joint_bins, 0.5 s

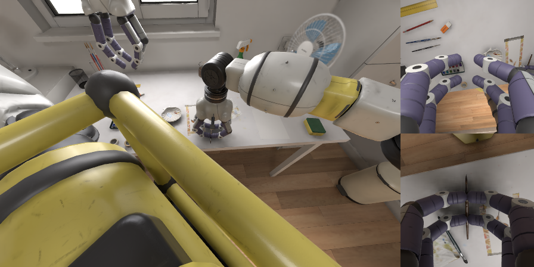R joints 96 -15 -94 85 96 -84 -28, 462 284 2, 0 0 -100, -60 80 0, 0, tips 29 -13 209, 29 11 209, -29 12 210, -29 -13 210. L joints 40 115 -16 122 -59 100 -31, 353 670 283, 0 0 -100, 59 -81 0, 28, tips 29 27 234, 29 -26 234, -29 -26 234, -29 26 234. Torso joints 457. Camera 128 49 570, 42 39 -82, 68 -73 0

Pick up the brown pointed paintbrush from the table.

136 132 141 130 132 127 106 0 128 128 128 128 128 128 128 128 128 128 128 128 135 127 124 130 128 125 124 36 128 128 128 128 128 128 128 128 128 128 128 128 127
